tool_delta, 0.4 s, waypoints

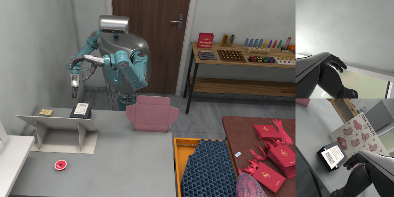R -462 1120 1365, -17 99 -2, 12 0 -99, 75, tips 15 1 124, 21 91 126, 4 92 125. L -304 685 985, -66 54 -52, 74 59 -33, 65, tips 15 -7 124, 21 -87 126, 4 -87 126. Base. Camera 2041, 3 64 77, 100 -5 0

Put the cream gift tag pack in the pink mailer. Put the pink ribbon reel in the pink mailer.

R501500499500500500501t500500500i500500500m500500499 L499502498500500500499t500500500i500500500m500500500 B511490473
